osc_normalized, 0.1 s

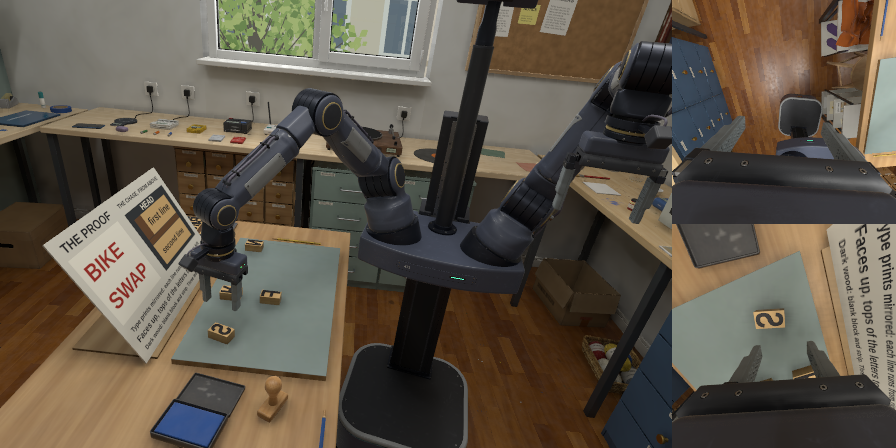R 530 -454 86, -1 0 -100, -6 -100 0, 64. L 444 219 414, 0 0 -100, 0 -100 0, 110. Base. Camera 1176 -52 667, -87 -21 -45, -28 96 8

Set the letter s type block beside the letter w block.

[0.049, 0.022, -0.038, -0.004, -0.003, -0.008, -0.17, 0.001, 0.003, -0.001, 0.000, 0.000, 0.000, -1.00, 0.000, 0.000, 0.000]
